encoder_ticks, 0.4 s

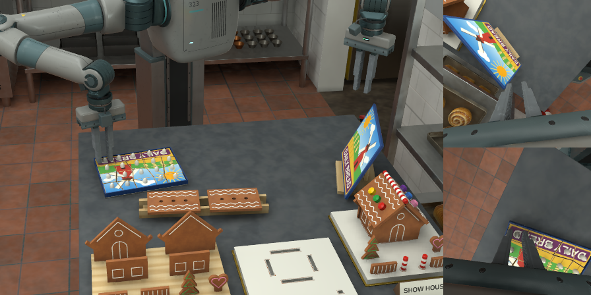R joints 82 96 -92 131 -96 82 40, 351 -503 31, 0 0 -100, 8 100 0, 22. L joints 112 23 -105 74 111 -90 -22, 701 146 238, 0 0 -100, -94 -34 0, 22. Torso joints 665. Base. Camera 1844 -1159 1048, -69 50 -52, 57 82 3
2982,3140,1002,3539,957,2981,2503,22,3326,2310,850,2887,3315,1026,1794,22,665,0,0,2048

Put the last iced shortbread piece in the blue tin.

2989,3144,1014,3543,970,2996,2502,22,3326,2310,850,2888,3315,1026,1794,22,665,0,0,2048
